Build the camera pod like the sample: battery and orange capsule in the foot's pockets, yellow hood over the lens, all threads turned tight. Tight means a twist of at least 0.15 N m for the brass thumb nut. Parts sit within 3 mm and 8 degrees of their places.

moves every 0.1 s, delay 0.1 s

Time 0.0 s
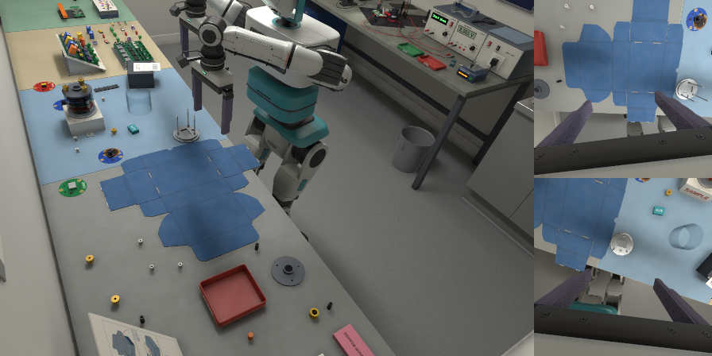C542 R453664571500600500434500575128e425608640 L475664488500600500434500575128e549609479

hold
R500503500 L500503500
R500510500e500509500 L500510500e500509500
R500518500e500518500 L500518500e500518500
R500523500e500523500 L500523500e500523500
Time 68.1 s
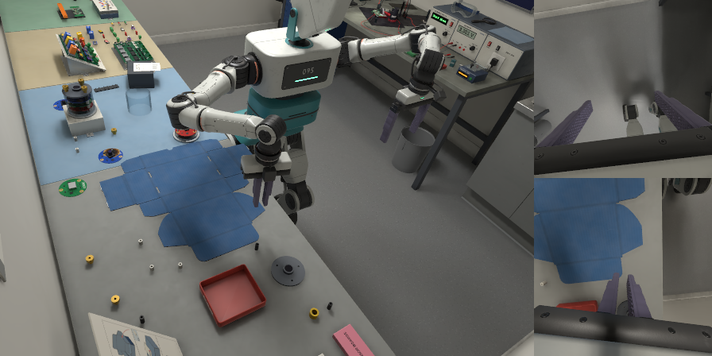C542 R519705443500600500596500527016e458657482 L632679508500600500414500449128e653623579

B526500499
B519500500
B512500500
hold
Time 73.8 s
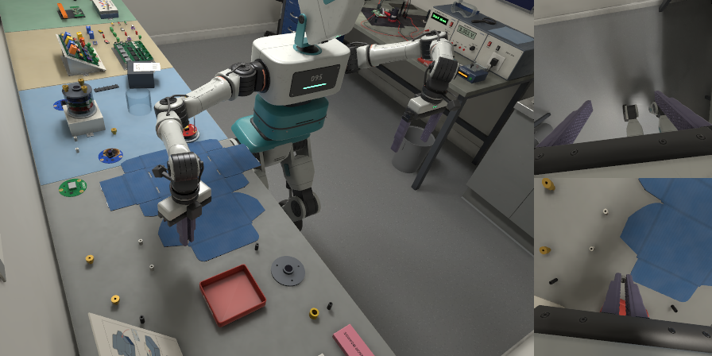C542 R469709415499600500563501578009e446659485 L636678501500600500414500449128e658623572

R515487521500483499500
R516489521501483500500
R516490521501483500500
R516491521501483500500
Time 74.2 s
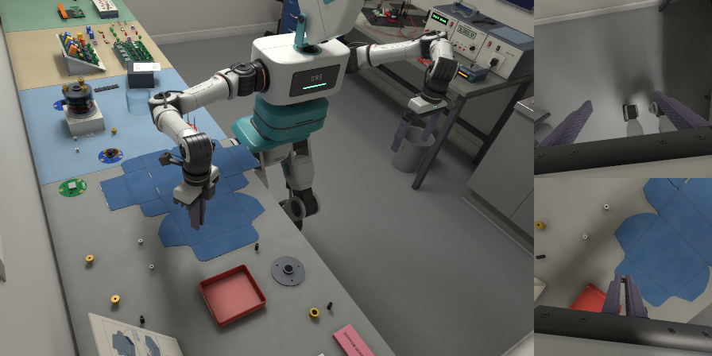C542 R476704424500600499540501592009e442658489 L636678501500600500414500449128e658623572

R516492522501483499500
R516493522501483499500
R516494522501483500500
R517495523500483500500
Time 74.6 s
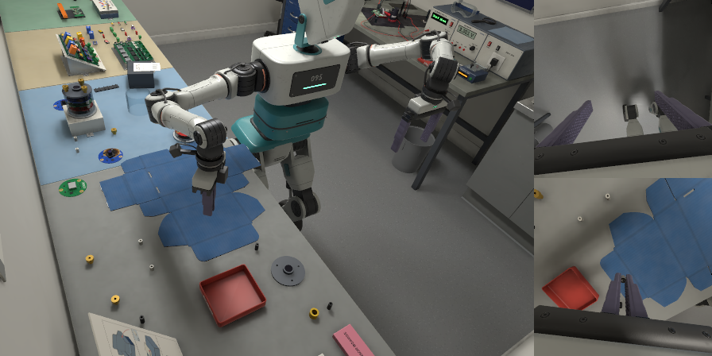C542 R482700434500600500515500599009e439658491 L636678501500600500414500449128e658623572

R517496523500483500500
R516498523501483500500
R517499523501483500500
R517501523501485499500
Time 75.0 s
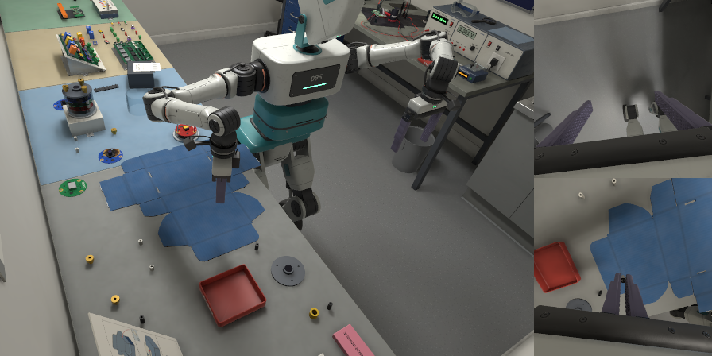C542 R489699445500600499488501599009e438658493 L636678501500600500414500449128e658623572

R517502523501488499500
R514505518501493500500
R509507512
R504505506
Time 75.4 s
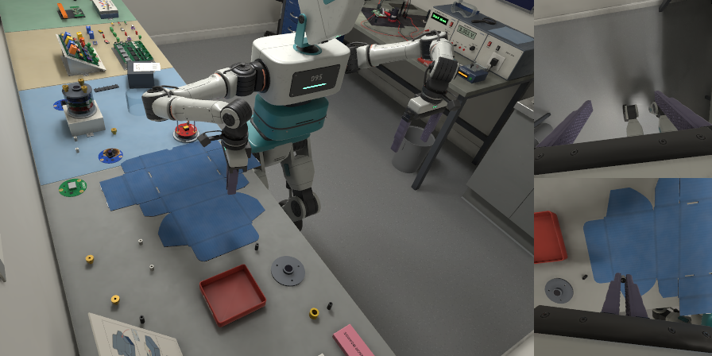C542 R495700454500600500473500596009e437658494 L636678501500600500414500449128e658623572

R501502502500500499500
hold
hold
B499500500
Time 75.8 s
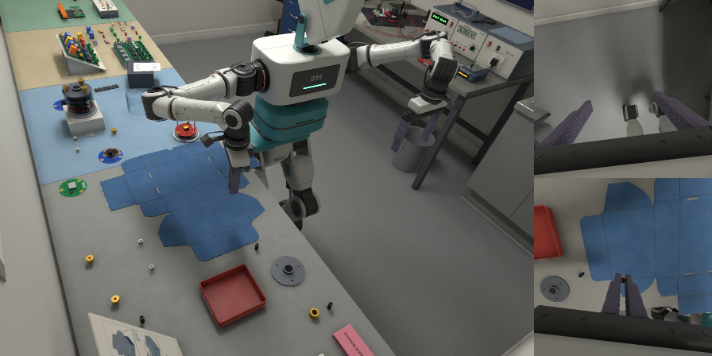C542 R496701455500600500473500596009e436658494 L636678501500600500414500449128e658623572

B495500500
B488500500
B479500500
B470500500
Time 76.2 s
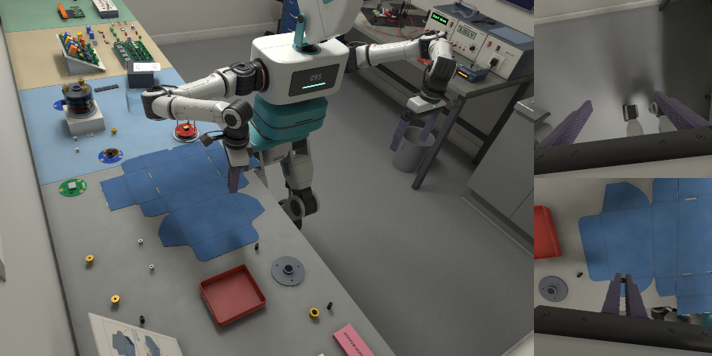C542 R494701458500600500473500596009e434658498 L635679503500600500414500449128e655623576

B461500500
B454500499
B448500499
B443500500
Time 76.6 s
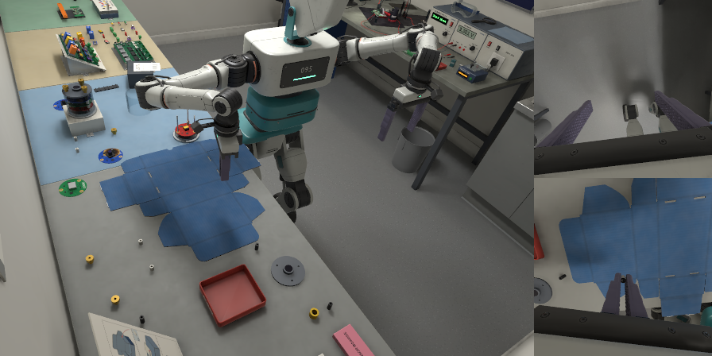C542 R485701473500600500474500596009e424658516 L625679519500600500414500449128e645623593

B439500500
B436500500
B433500499
B432500499
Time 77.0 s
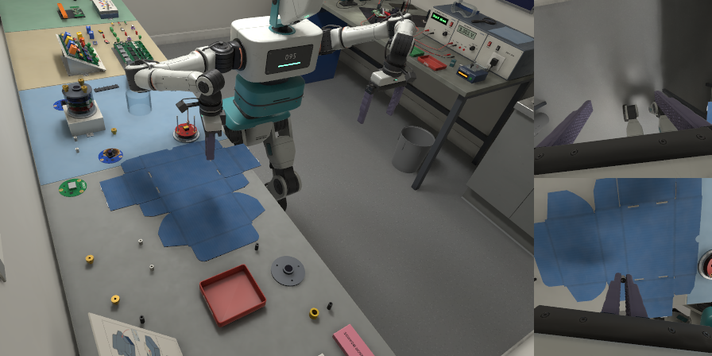C542 R471701497500600500474500596009e409658540 L611678543500600500414500449128e631623617

B432500500
B433500500
B435500500
B439500499
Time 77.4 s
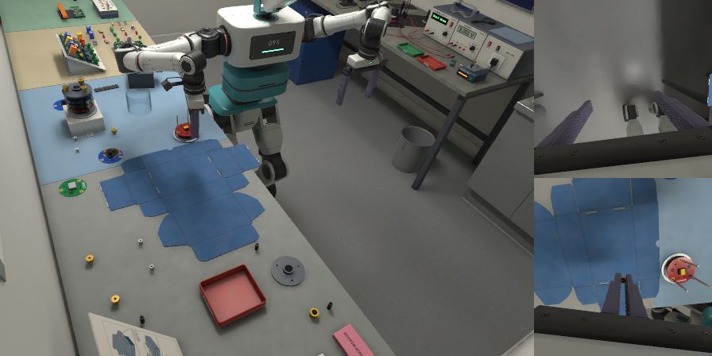C542 R455701523500600500474500596009e394658566 L596678569500600500414500449128e616623643

B444500499
B449500500
B456500500
B463500500
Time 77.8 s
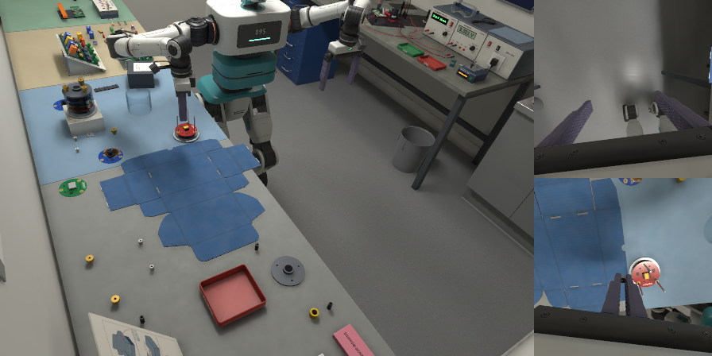C542 R443701544500600500474500596009e383658586 L583678590500600500414500450128e604623662

B471500500
B479500500
B488500500
hold
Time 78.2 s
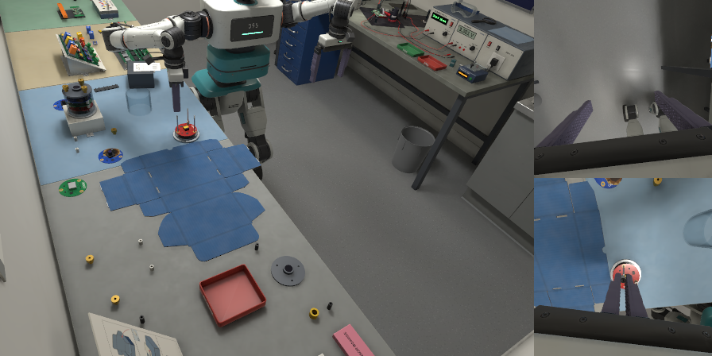C542 R437701555500600500474500597009e378658595 L577678600500600500414500450128e599623671

hold
hold
hold
hold
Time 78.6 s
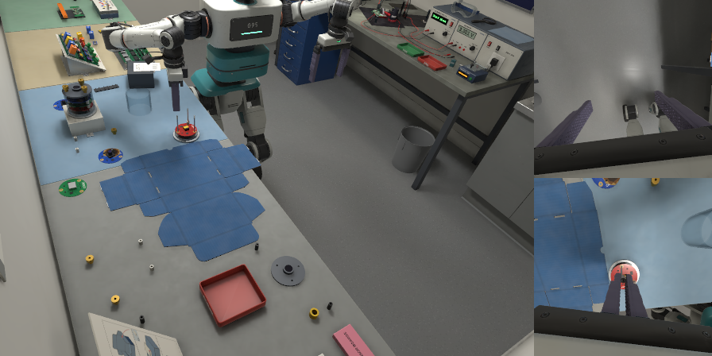C542 R437701555500600500474500597009e378658594 L577678600500600500414500450128e600623671

hold
hold
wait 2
R501503498
R502506497
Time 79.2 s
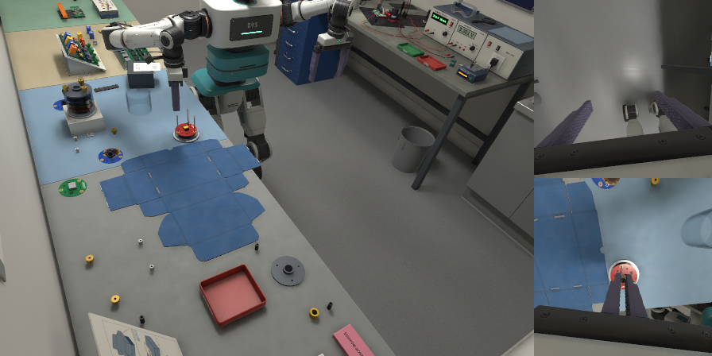C542 R437702554500600500474500597009e378658594 L577678600500600500414500450128e599623671

R501508497
R500508498
R500506499
R500504500
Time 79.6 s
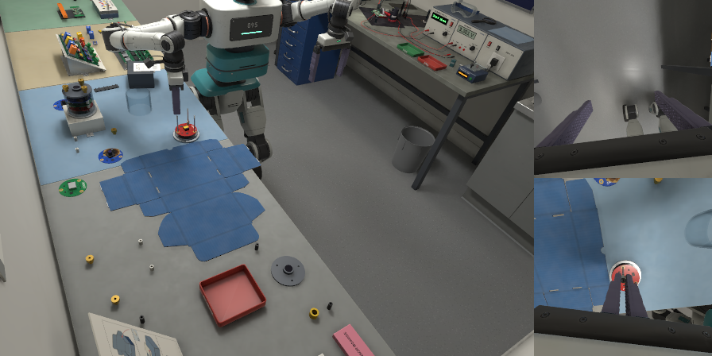C542 R437705554500600500474500596009e378659594 L577678600500600500414500450128e599623671

R500504500
R500504500
R500504500
R500503500
